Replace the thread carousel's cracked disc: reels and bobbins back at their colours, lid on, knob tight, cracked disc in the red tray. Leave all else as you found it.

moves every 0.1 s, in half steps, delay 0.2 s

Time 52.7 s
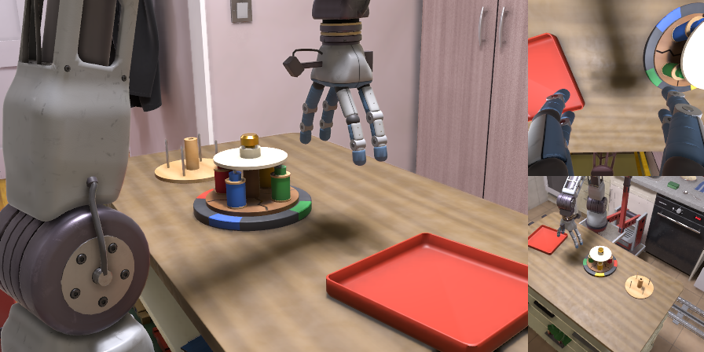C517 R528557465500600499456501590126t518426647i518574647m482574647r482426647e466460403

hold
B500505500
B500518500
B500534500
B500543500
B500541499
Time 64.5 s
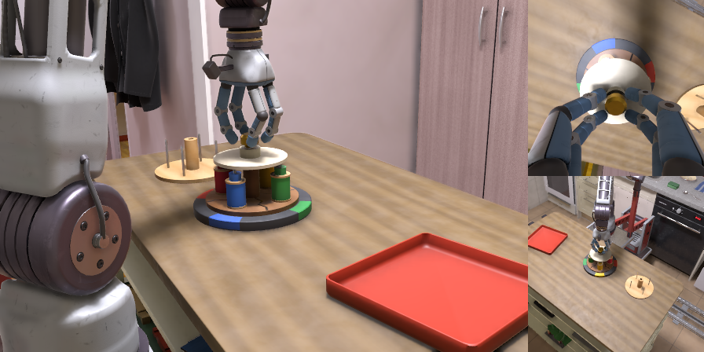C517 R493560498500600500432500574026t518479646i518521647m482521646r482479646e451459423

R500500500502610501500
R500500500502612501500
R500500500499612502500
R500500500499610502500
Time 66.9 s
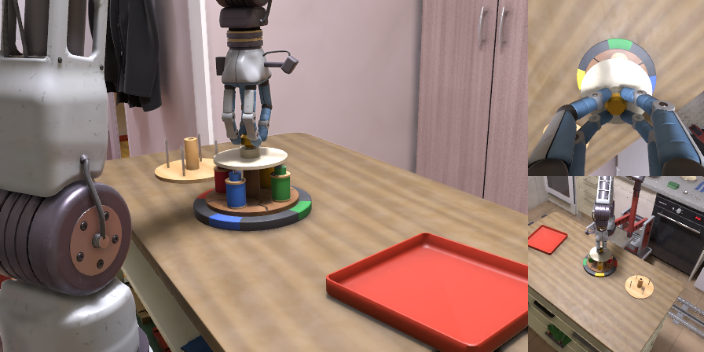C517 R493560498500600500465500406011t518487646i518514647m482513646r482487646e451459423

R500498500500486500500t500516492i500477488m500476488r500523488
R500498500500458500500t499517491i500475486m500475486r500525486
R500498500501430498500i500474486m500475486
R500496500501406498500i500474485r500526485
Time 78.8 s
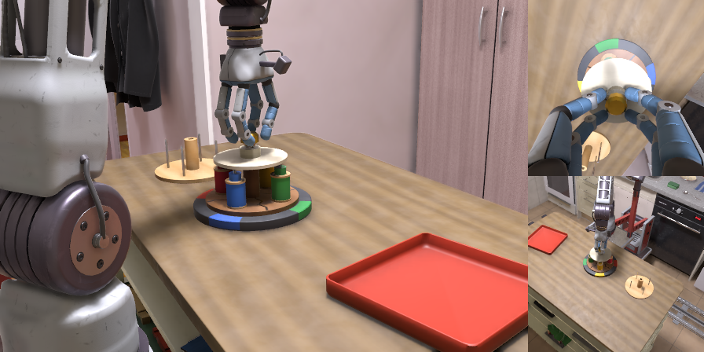C517 R493560498500600500438500422026t518479647i518521647m482521647r482480647e450459423

R500500500500582500500
R500500500500600500500
R500500500501610503500
R500500500501612503500
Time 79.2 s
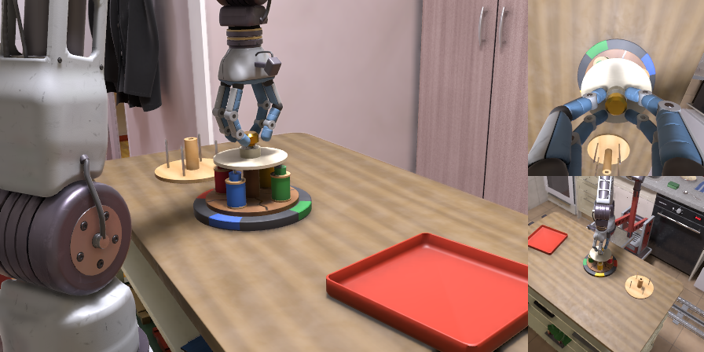C517 R493560498500600500414500449026t518479647i518521647m482520647r482479647e450459423

R500500500500610500500
R500500500500610500500
R500500500499612502500
R500500500499612502500
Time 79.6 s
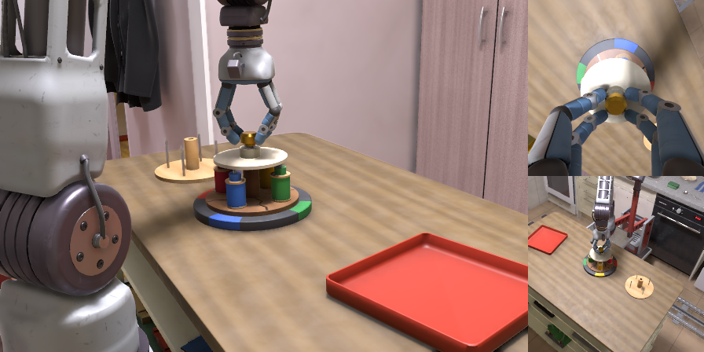C517 R493560498500600500404500529026t518479647i518521647m482520647r482479647e450459422

R500500500500610500500
R500498500502610501500
R500500500502612501500
R500500500499612502500
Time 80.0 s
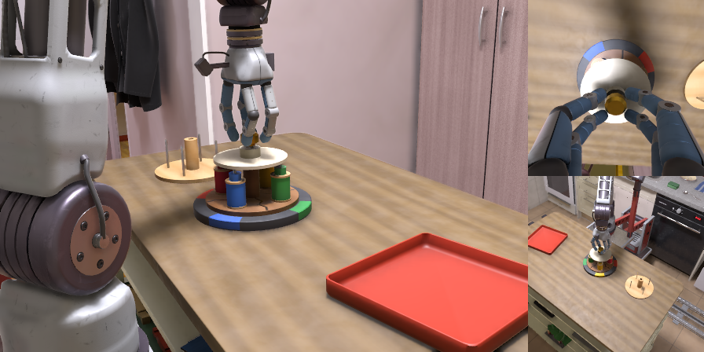C517 R493560498500600500448500585026t518479647i518521647m482520647r482479647e450459423

R500500500499610502500
R500500500500610500500
R500500500500612500500
R500500500502612501500
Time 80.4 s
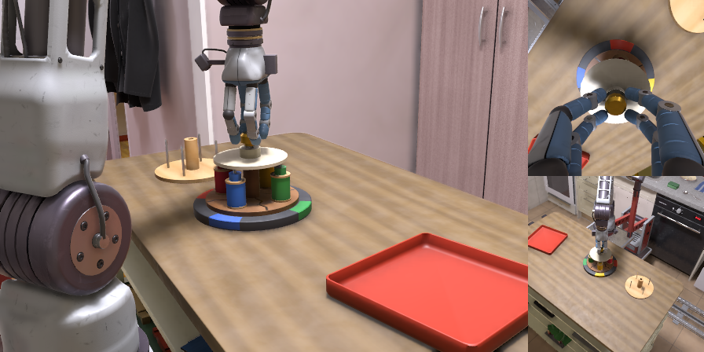C517 R493560498500600500538500593026t518479647i518521647m482520647r482479647e451459423

R500500500502612501500
R500500500500610500500
R500500500499610502500
R500500500499612502500
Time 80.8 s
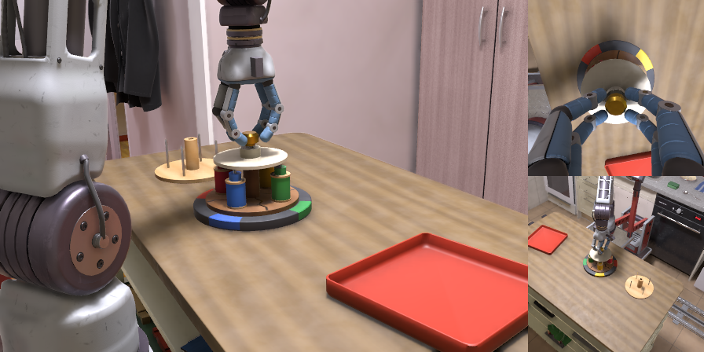C517 R493560498500600500594500534026t518479647i518521647m482520647r482479647e450459422

R500500500500612500500
R500500500500610500500
R500500500502610501500
R500500500502612501500
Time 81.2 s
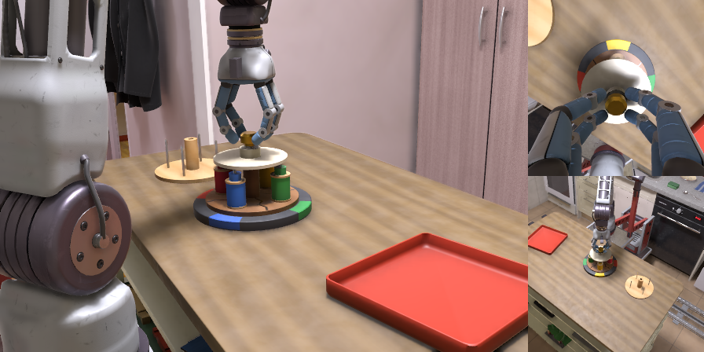C517 R493560498500600500588500453026t518479647i518521647m482520647r482479647e450459423

R500500500500612500500
R500500500499610502500t500501500i500498500m500499500r500501500
R500500500499598502500t500505500i500495500m500495500r500505500
R500500500500580500500t500505500i500494500
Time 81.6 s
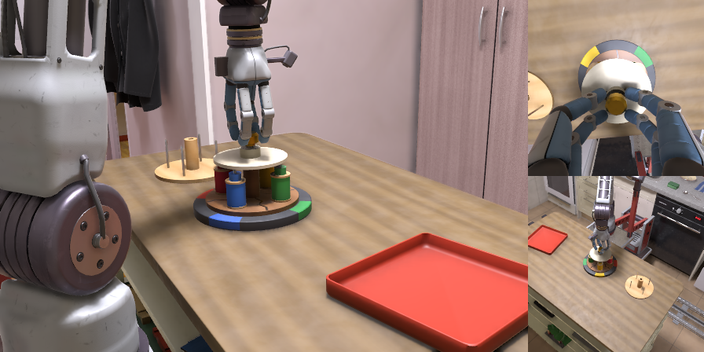C517 R493560498500600500524500403026t518479647i518521647m482520647r482479647e450459422

R500500500500550500500t500505500i500494500m500495500r500505500
R500500500500520500500t500505500i500494500m500495500r500506500
Rt500502499i500497499m500497499r500503499
Rt500512495i500482492m500483492r500517492
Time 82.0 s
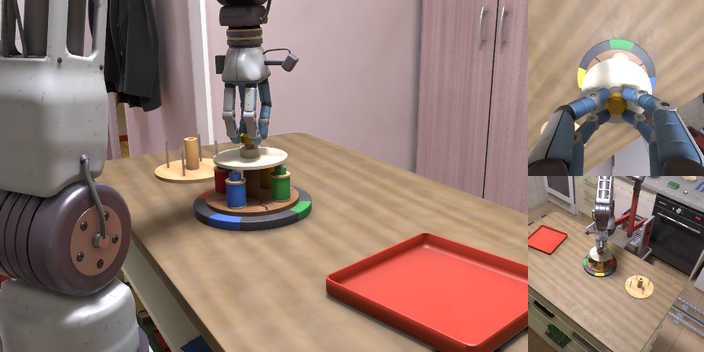C517 R493560498500600500467500406015t518485647i518515647m482515647r482484647e450459422

Rt500520490i500471483m500471484r500529484
Rt500522488i500468481m500468481r500531482
Rt500520489i500470482m500470483r500528483
Rm500470482r500529482
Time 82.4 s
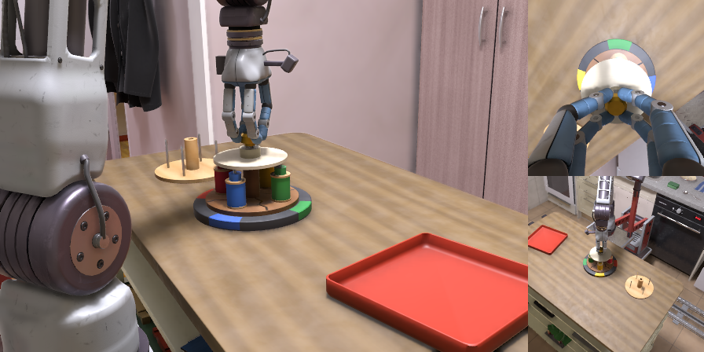C517 R493560498500600500465500406004t519490645i518510645m482511645r482490645e450459423

R501496503500488500500t498513493i500472483m500471483r500529483
R501496503501460498500t498510494i500474485m500474485r500526485
R499496502501432498500t498508495i500476487m500476487r500524487
R499496502501408498500t498507496i500478488m500477488r500523488
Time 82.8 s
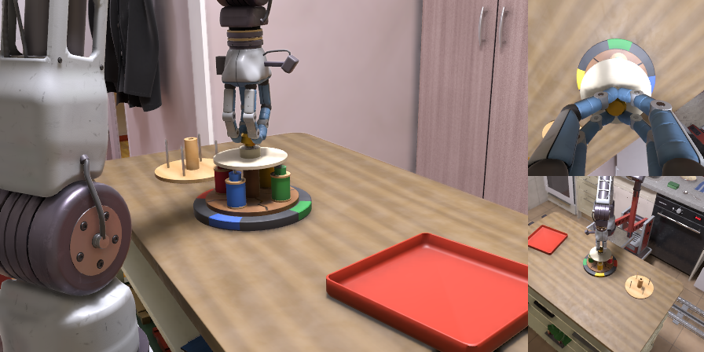C517 R493560498499600500468500405000t521497642i518509645m482510645r482490645e451459423

R499496502501392498500i500479489m500478489r500522489
R499496502499388497500t497507496m500479489r500521489
R499496502499388497500t497506497i500480490m500480490r500520490
R499496502501386498500i500481490
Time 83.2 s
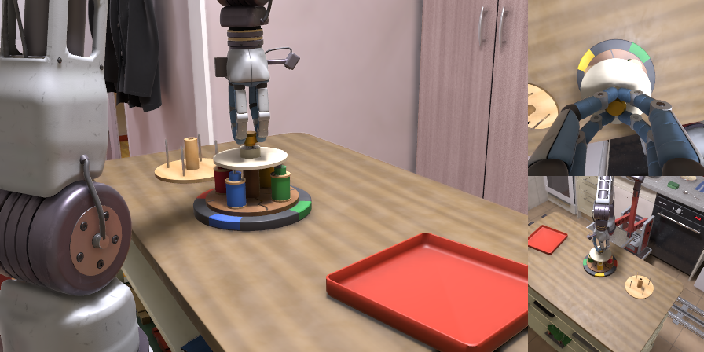C517 R493560498500600500530500405000t521496643i518509645m482510645r482490645e450459422

R499496502500386500500m500481490
R497496501501388498500t498505497i500482491m500481491r500519491
R497496501501388498500i500483491m500482491r500518491
R497496501501388498500t498504497
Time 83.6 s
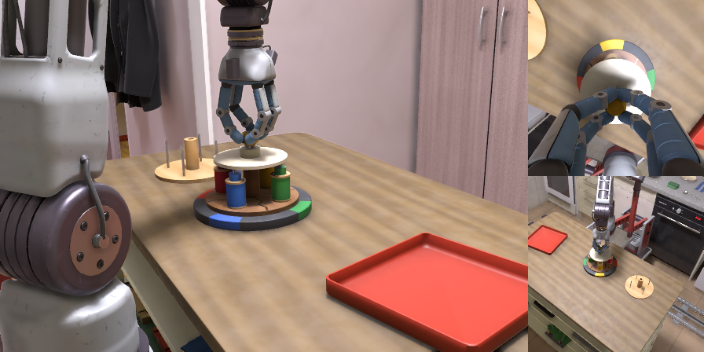C517 R493560498500600500591500459000t521496643i518509645m482510645r482490645e451459423

R497496501500386500500t498504498m500483492r500517492
R497496501500386500500
R497496501501388498500t498505497m500482491r500518491
R498496499503388499500
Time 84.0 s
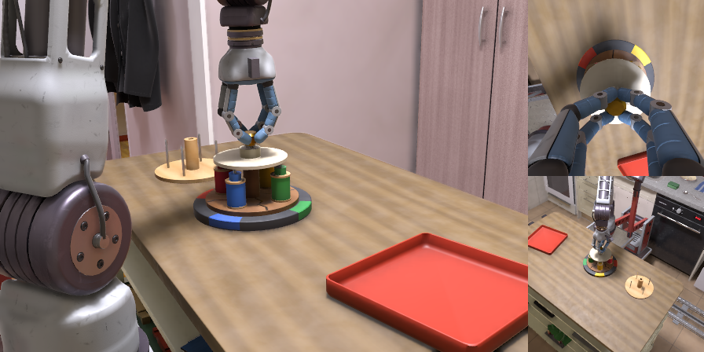C517 R493560498500600500592500540000t521496643i518509645m482510645r482490645e451459423

R498496499500386500500
R498496499500386500500
R498496499500388500500
R498496499500390500500t498506497i500482490m500481490r500520490
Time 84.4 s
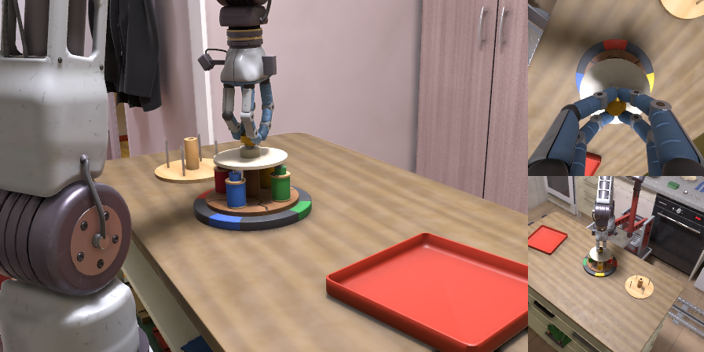C517 R493560498500600500532500595000t521496643i518508645m482510645r482489645e450459423

R501496498500388500500
R501496498500388500500
R501496498500390500500
R500496500500390500500
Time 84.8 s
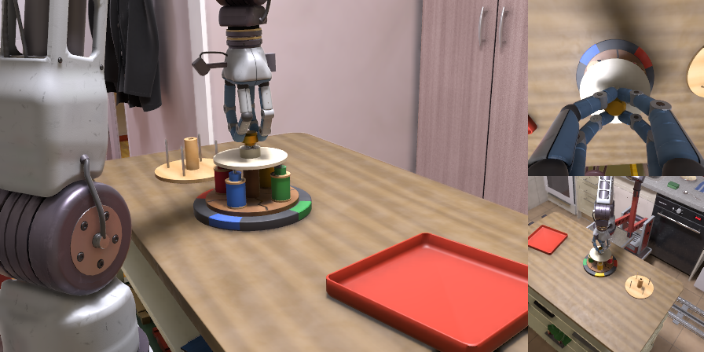C517 R493560498500600500451500587000t521496643i518508645m482510645r482489645e450459423

R502496501500388500500
R502496501501388498500
R502496501501388498500
R502494501499388497500
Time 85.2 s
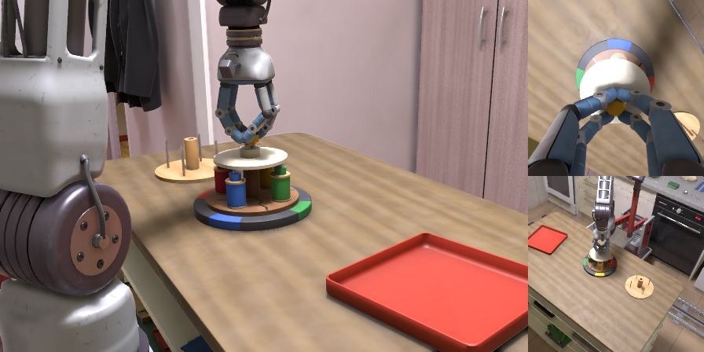C517 R493560498500600500403500523000t521496643i518508645m482510645r482489645e450459422

R502494501498394499500
R502494501500410500500
R501494503500434500500
R501494503501466498500
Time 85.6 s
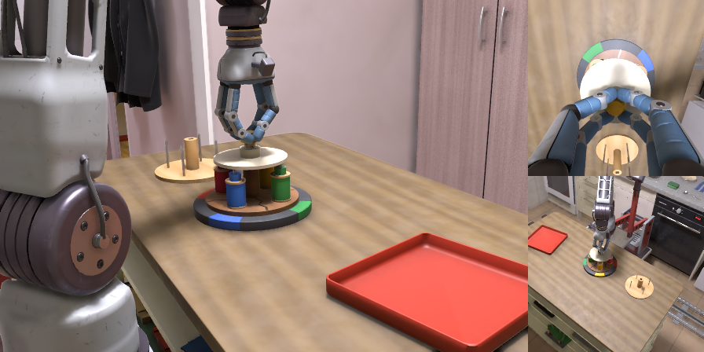C517 R493560498500600500417500444000t521496643i518508645m482510645r482489645e450459422

hold
hold
hold
R502490501
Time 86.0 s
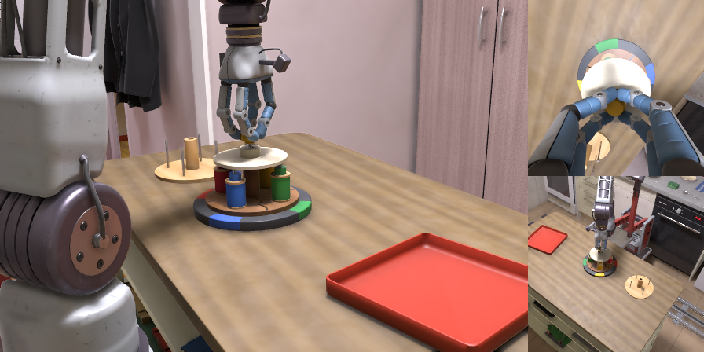C517 R493559498500600500438500421000t521495643i518508645m482510645r482489645e450459422

R503478499
R509466493500504500500
R518462483500508500500t498504498i500485493m500484493r500517492
R536468463500518500500t498502499i500489495m500487495r500514494
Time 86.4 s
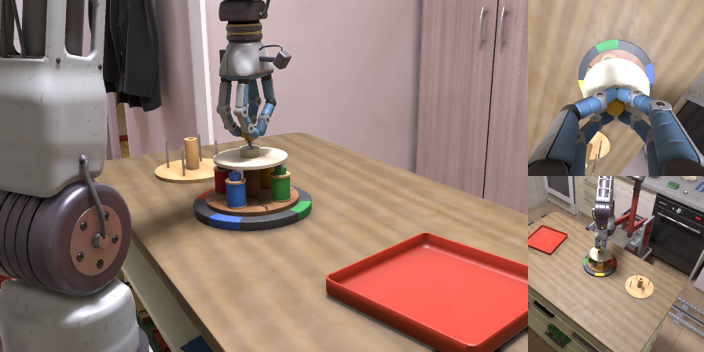C517 R493557498500600500438500421000t521495643i518508644m482510645r482489645e450459421

R554478446500526500500t498504498i500486493m500485493r500516492
R565490434500530500500t498506497i500483492m500482491r500519491
R570500430500530500500t498508496i500481490m500479489r500522489
R569518432498530499500
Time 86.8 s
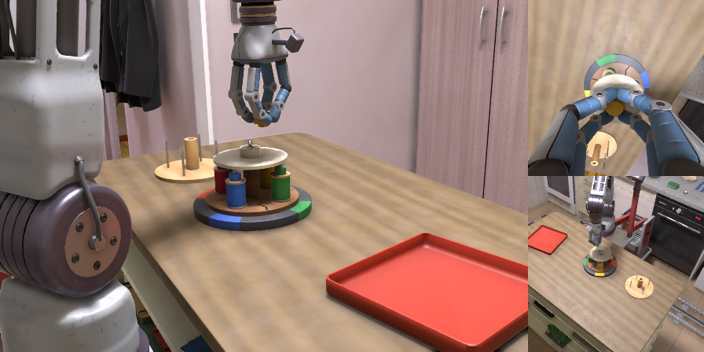C517 R501550491500600500429500430000t520495643i518508645m482510645r482489645e449458417

R564538436498530499500m500480490
R553562448498524499500i500482490m500481490r500521489
R543580460498518499500
R530590474500512500500
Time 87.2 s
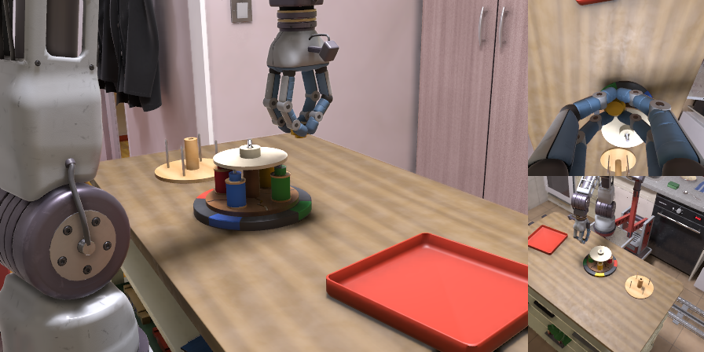C517 R513553478500600501416500445000t520495643i518507645m482509645r482489645e451458414

R520596482500508500500
R510592487498506499500
R504584493
R501564498
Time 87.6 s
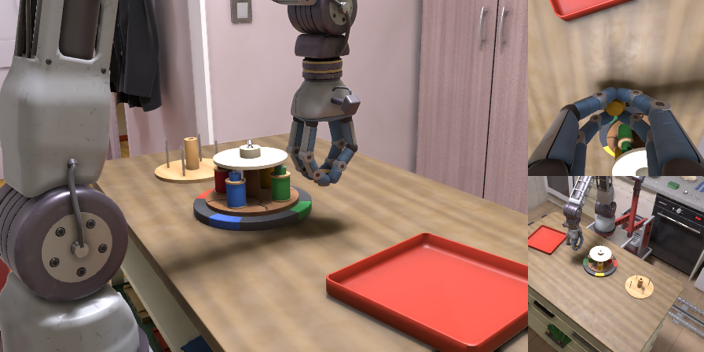C517 R522573469499600500410500457000t520495643i518507644m482509645r482489645e460460419

R502546501
R500530500
R500520500t499504498i500486493m500485493r500517492
Rt499499500i500493496m500492496r500510495
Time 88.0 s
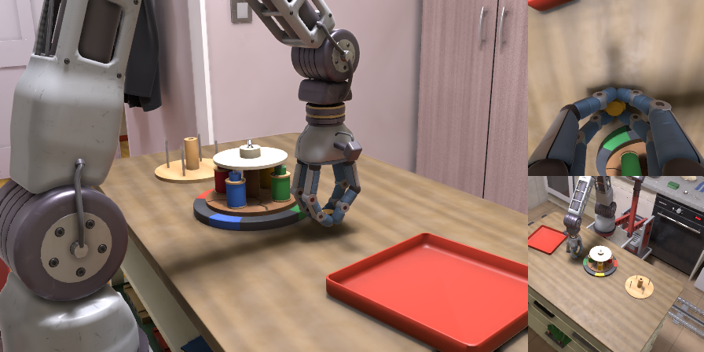C517 R523588468500600500409500458000t520495643i518507644m482509645r482489645e467463425

R500502500500502500500t499489502i500506500m500504499r500497499
Rt499483503i500515502m500513501r500489501
Rt499483503i500517502m500515502r500488501
Rt498488502i500513502r500488502
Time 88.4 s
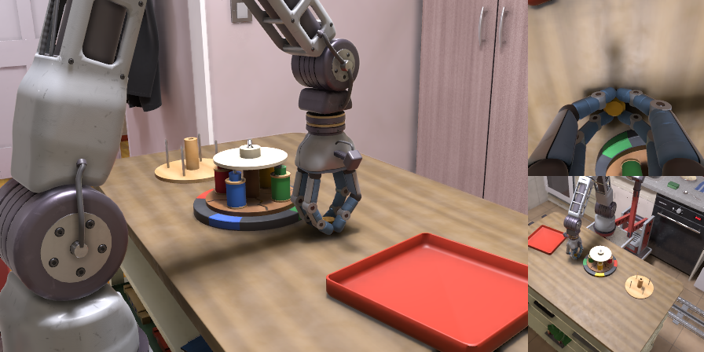C517 R523590468500600500409500458000t521492643i518508644m482510645r482488645e468463426

Rt499496501i500505501m500505501r500495501
Rt499500500m500501500r500499500
Rt500502500r500501500
R500498500
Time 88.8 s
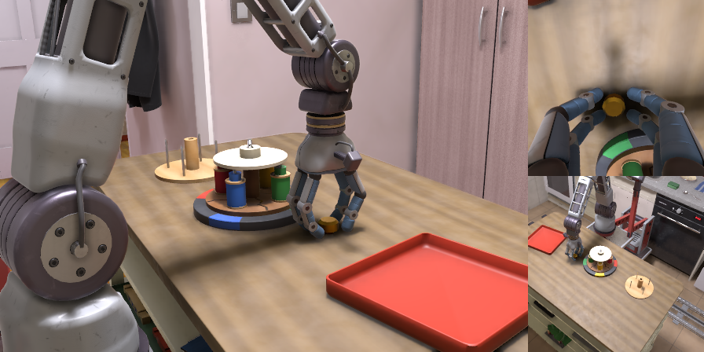C517 R523590468500600500409500458033t518475647i518524647m482524646r482475647e468463426

R500490500
R500478500
R500458500
R500438500
R496418502
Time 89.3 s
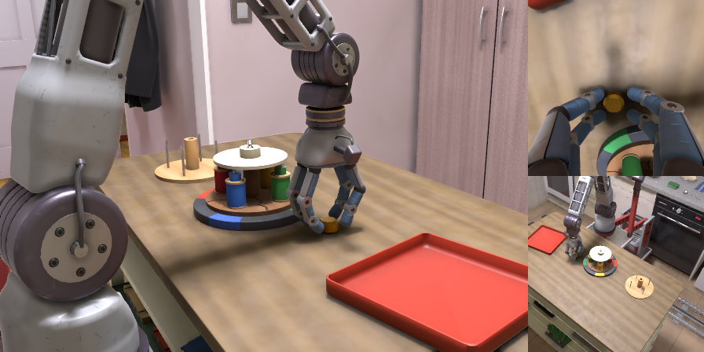C517 R523587468500600500409500458032t519476647i518524647m482524646r482476647e467463425

R490406508
R484402516500502500500
R477406523500504500500
R465416535500508500500
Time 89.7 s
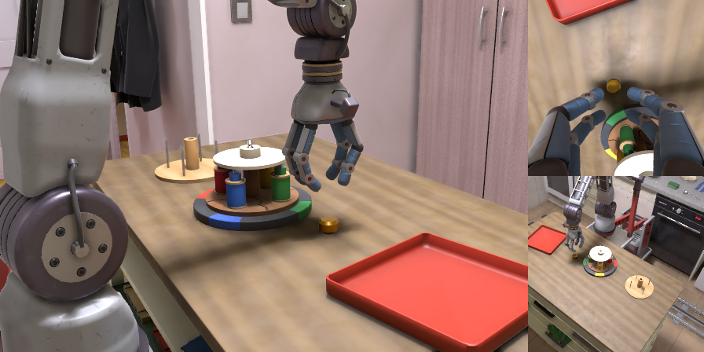C517 R521569469500600500409500459032t519476647i518524647m482524646r482476647e458460419

R452430548502510501500
R439454559501512503500
R431478568499512502500
R429496572500512500500
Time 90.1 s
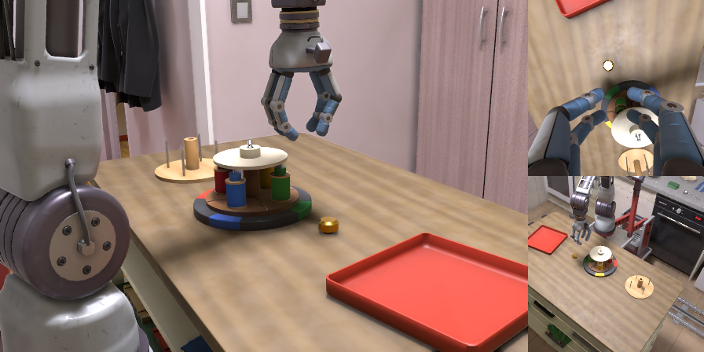C517 R514553477501600500407501464032t519476647i518524647m482524646r482476647e450458414

R430504570502514501500
R439514559501512503500
R454524545501508503500
R473526526502504501500
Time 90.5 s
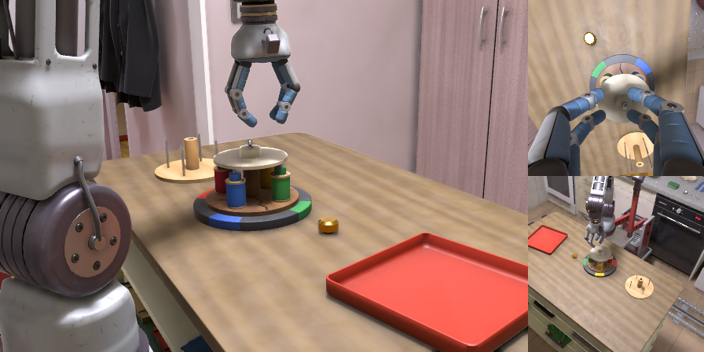C517 R498551493500600500403500474032t519476647i518524647m482524646r482476647e449458417

R488522512
R498512503
hold
R501500498500502500500
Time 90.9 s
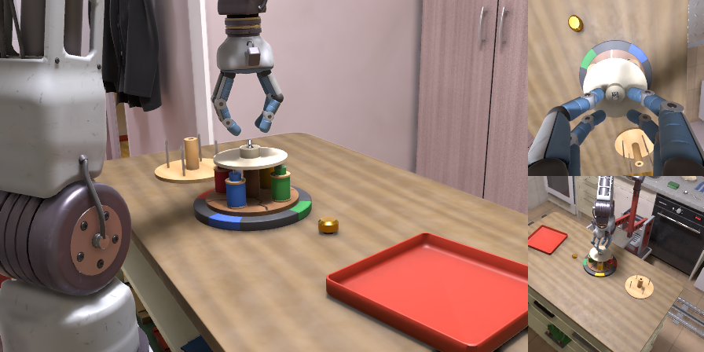C517 R493556498500600500403500477032t519476647i518524647m482524646r482476647e449459421

hold
R500500500500500500500
R500502500
R500508500
R503518499
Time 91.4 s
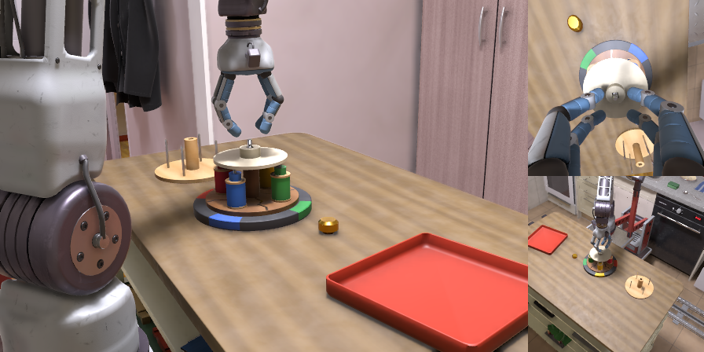C517 R493556498500600500403500477032t519476647i518524647m482524646r482476647e450459421

R502530501
R500540500t500502500i500498500m500499500r500502500
R500536500t500505500i500495500m500496500r500505500
R500524500t500505500i500495500r500505500
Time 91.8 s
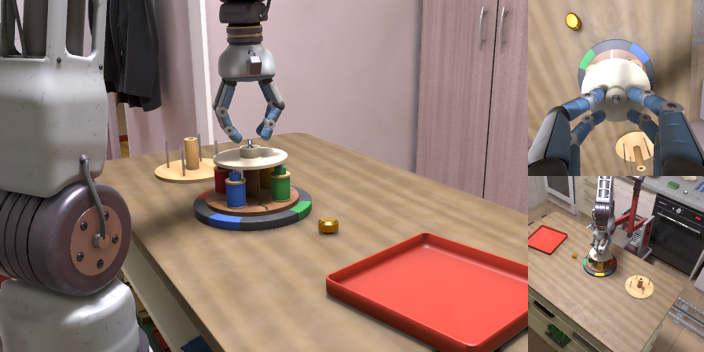C517 R493560498500600500403500477032t519476647i518524647m482524646r482476647e450459422

R500510500t500505500i500495500m500496500r500505500
Rt500505500i500495500m500496500r500505500
Rt500505500i500495500m500496500r500505500
Rt500501500i500498500m500496500r500502500
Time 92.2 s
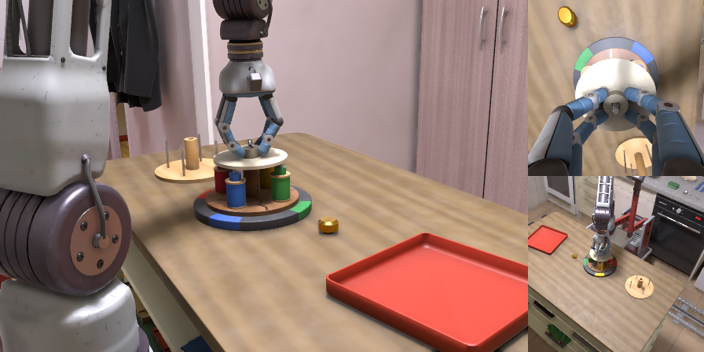C517 R493565498500600500403500477021t519482647i518519647m482520646r482481647e452460425

Rt500502499i500496499m500498499r500503499
Rt500507497i500490496m500492497r500510496
Rt500510497i500487495m500489496r500513495
Rt500509497
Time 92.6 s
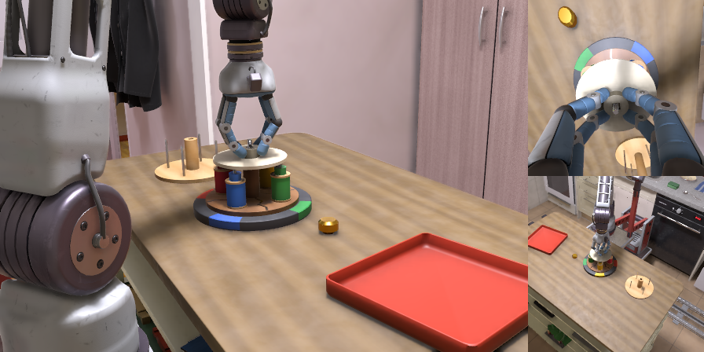C517 R493565498500600500403500477017t519484647i518517647m482518646r482483647e451460424

R500498500t500507497
R500488500
R500476500m500490496
R500456500
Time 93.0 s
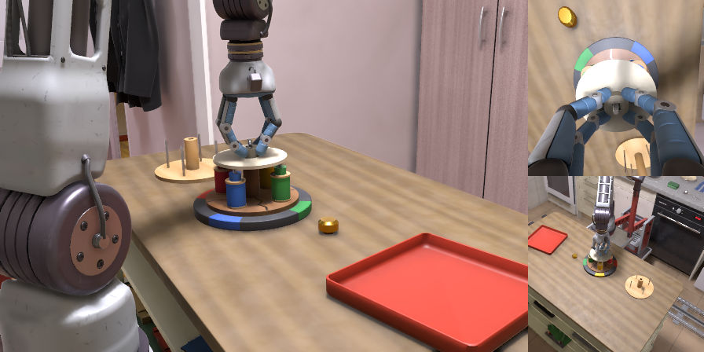C517 R493565498500600500403500477013t519487646i518515646m482516646r482484646e452460424

R501442503
R503442511
R509450524
R520464552t499508497i500486495m500488496r500514495
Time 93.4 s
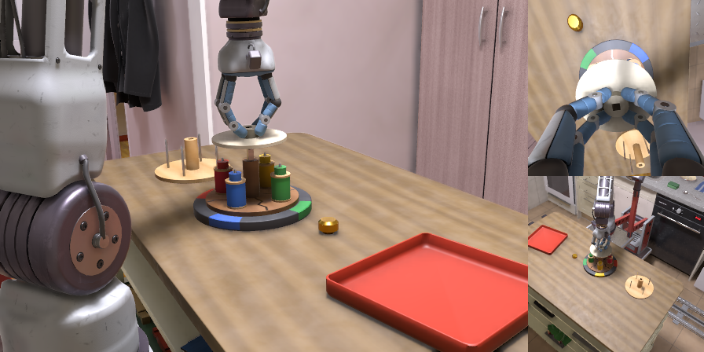C517 R493555499500600500403500477012t519487646i518515646m482516646r482484646e450459421

R530478579t499509497i500485494m500486495r500516494
R536492596t499510496i500484493m500485494r500517493
R536498599
R538512600r500516493
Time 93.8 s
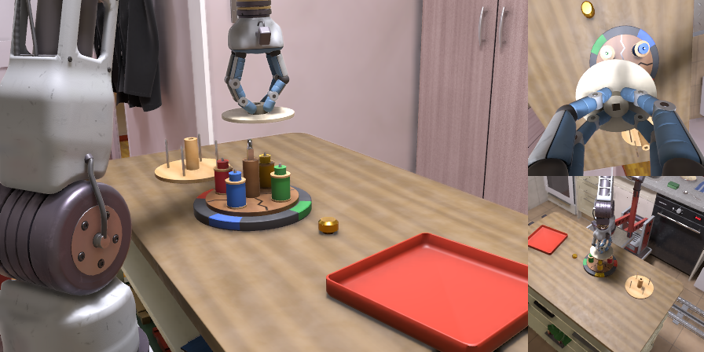C517 R498548511500600500403500477011t519487646i518514646m482516646r482485646e453461429

R536526596
R533552585
R528572570
R520590552
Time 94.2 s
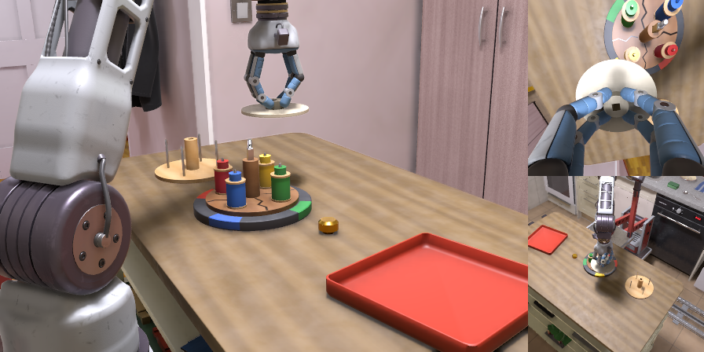C517 R506552533500600499403500477011t519487646i518514646m482516646r482485646e463469448

R513598536
R507600523
R503594514
R501574505
